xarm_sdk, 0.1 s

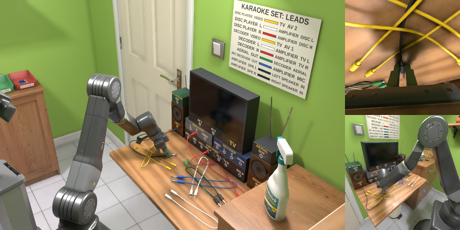R 635 65 816, 34 -28 -90, 63 77 0, 13. Base. Camera -393 -850 1822, 66 57 -49, 65 -76 -1
arm.set_servo_cartesian([634.7, 65.3, 815.8, -179.8, 25.8, 140.9])
arm.set_gripper_position(98)
base.move(0.0, 0.0, 0.0)

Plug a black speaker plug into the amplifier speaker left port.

arm.set_servo_cartesian([634.7, 65.3, 815.8, -180.0, 25.8, 140.8])
arm.set_gripper_position(0)
base.move(-0.1, 0.0, 0.0)
